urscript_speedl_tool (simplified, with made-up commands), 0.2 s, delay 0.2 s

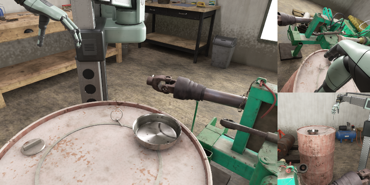R -249 188 641, 0 100 0, 100 0 7, 96, tips 15 -12 123, 21 106 124, 4 106 125, -13 107 122. Camera 1313, 1 50 87, 100 -1 0

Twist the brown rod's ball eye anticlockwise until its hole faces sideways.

speedl(in_tool([0.023, 0.093, 0.041, 0.01, -0.09, -0.20]), a=5)
rq_move(0)
set_thumb([0.000, 0.000, 0.000])
set_index([0.000, 0.000, 0.000])
set_middle([0.000, 0.000, 0.000])
set_ring([0.000, 0.000, 0.000])
